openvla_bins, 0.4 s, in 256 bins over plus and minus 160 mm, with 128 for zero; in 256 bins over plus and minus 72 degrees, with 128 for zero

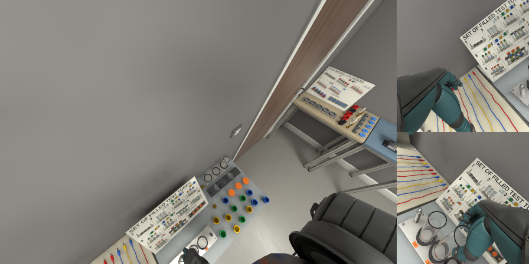R -28 622 649, 0 56 83, -84 -45 31, 43, tips 15 16 124, 24 74 126, 6 75 125, -10 43 56. L -247 748 477, 0 56 83, 59 67 -46, 96, tips 15 12 123, 21 -106 124, 4 -106 125, -13 -107 122. Base. Camera 1057, 0 -56 -83

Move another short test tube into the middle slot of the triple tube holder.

126 141 146 128 128 128 74 128 128 128 128 128 128 128 128 128 128 128 128 128 128 128 128 128 128 255 128 128 128 128 128 128 128 128 128 128 128 128 128 128 128
